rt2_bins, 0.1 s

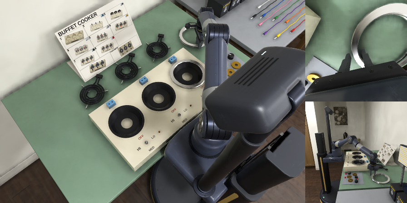R 521 -461 23, 0 1 -100, 86 -52 -1, 35. Base. Camera -62 429 1118, 37 -33 -87, -66 -75 0

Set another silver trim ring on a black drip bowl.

0 128 128 128 128 127 128 174 128 128 128
